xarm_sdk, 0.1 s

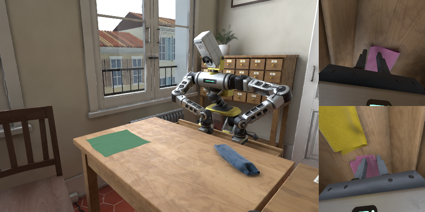R 310 130 626, -12 0 -99, -99 0 12, 28. L 306 368 626, -11 0 -99, 99 0 -11, 28. Base. Camera 1414 860 1210, -65 -72 -24, -74 67 -1
right.set_servo_cartesian([309.8, 129.7, 626.1, 173.2, -0.2, -90.2])
right.set_gripper_position(218)
left.set_servo_cartesian([306.4, 368.4, 626.3, -173.4, -0.1, 89.9])
left.set_gripper_position(216)
base.move(0.0, 0.0, 0.0)

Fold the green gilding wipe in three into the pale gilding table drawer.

right.set_servo_cartesian([309.0, 130.5, 645.3, 174.2, -0.3, -90.2])
left.set_servo_cartesian([305.2, 368.0, 645.5, -173.9, 0.0, 89.9])
